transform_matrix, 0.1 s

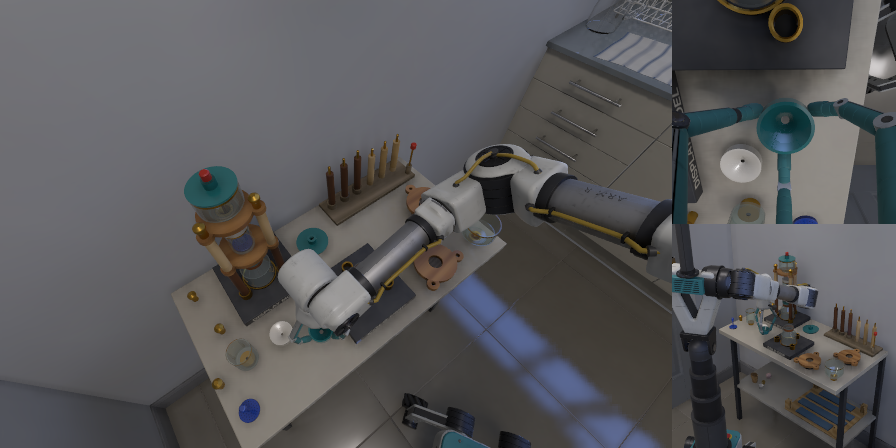R 547 -142 56, 1 0 -100, -49 87 0, 53, tips 0 -31 199, 29 17 199, -29 17 199. Base. Camera 395 33 835, 26 -50 -83, -92 -40 -4
matrix: -0.871 -0.492 0.006 0.547 -0.492 0.871 0.003 -0.142 -0.006 0.000 -1.000 0.056; gripper: 0.053; thumb: 0.000 -0.031 0.199; index: 0.029 0.017 0.199; middle: -0.029 0.017 0.199
base: 0.000 0.000 0.000

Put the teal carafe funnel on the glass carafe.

matrix: -0.870 -0.493 0.003 0.537 -0.493 0.870 0.003 -0.175 -0.004 0.001 -1.000 0.115; gripper: 0.038; thumb: 0.000 -0.018 0.196; index: 0.010 0.006 0.194; middle: -0.012 0.006 0.194
